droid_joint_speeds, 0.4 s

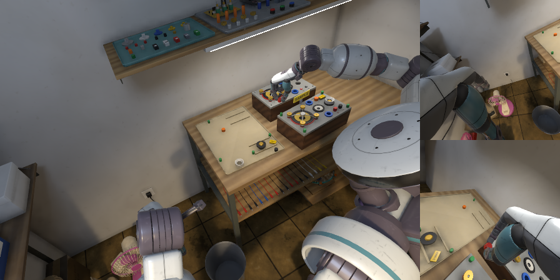R joints 148 77 -94 118 81 -72 37, 689 -373 209, -1 1 -100, 99 11 0, 3, tips 21 42 153, 24 75 155, 9 55 79. L joints 39 81 40 129 88 -99 33, 513 456 293, 0 0 -100, -100 0 0, 119, tips 21 14 152, 30 -130 154, 6 -130 154. Torso joints 270. Base. Camera 130 503 944, 59 -42 -69, -69 -71 -16

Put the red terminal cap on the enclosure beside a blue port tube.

[-0.02, 0.18, 0.04, -0.25, -0.06, -0.08, -0.09, 1.00, 0.000, 0.000, 0.000, 0.000, 0.000, 0.000, 0.000, 0.000, 0.000, 0.00, 0.00, 0.00, 0.00, 0.00, 0.00, 0.00, 0.00, 0.000, 0.000, 0.000, 0.000, 0.000, 0.000, 0.000, 0.000, 0.000, 0.001, 0.000, 0.000, 0.000]
